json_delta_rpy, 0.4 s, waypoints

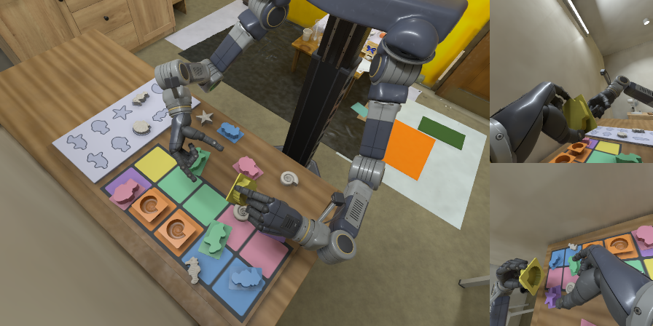R 574 -28 214, -11 91 -41, 93 -6 -37, 60, tips 15 -5 124, 15 98 126, 6 44 74, -10 40 66, -21 39 60. L 575 110 225, -1 -95 -31, -48 28 -83, 45, tips 15 -6 124, 15 -85 125, 6 -45 62, -10 -43 55, -22 -42 50. Base. Camera 812 249 783, -45 -30 -84, -63 78 6

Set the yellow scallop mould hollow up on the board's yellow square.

{"right": {"position": {"x": 7.9, "y": 86.8, "z": 28.4}, "rotation": {"roll": 15.0, "pitch": 5.5, "yaw": -4.4}, "grip": 0.62, "thumb": {"thumb_x": 0.1, "thumb_y": 0.7, "thumb_z": -0.1}, "index": {"index_x": 0.1, "index_y": 0.0, "index_z": 0.0}, "middle": {"middle_x": 0.0, "middle_y": 0.0, "middle_z": -0.5}, "ring": {"ring_x": -0.2, "ring_y": 0.1, "ring_z": -0.5}, "little": {"little_x": 0.1, "little_y": 0.3, "little_z": -1.0}}, "left": {"position": {"x": 6.7, "y": 25.6, "z": 24.6}, "rotation": {"roll": -15.5, "pitch": 1.1, "yaw": 0.9}, "grip": 0.31, "thumb": {"thumb_x": 0.6, "thumb_y": -16.0, "thumb_z": -0.8}, "index": {"index_x": 1.0, "index_y": 15.1, "index_z": -1.2}, "middle": {"middle_x": 0.0, "middle_y": 0.8, "middle_z": 0.8}, "ring": {"ring_x": -0.1, "ring_y": -0.3, "ring_z": -0.1}, "little": {"little_x": 0.4, "little_y": 0.0, "little_z": -0.1}}, "base": {"forward": 0.5, "left": -0.3, "turn_left": 0.0}}
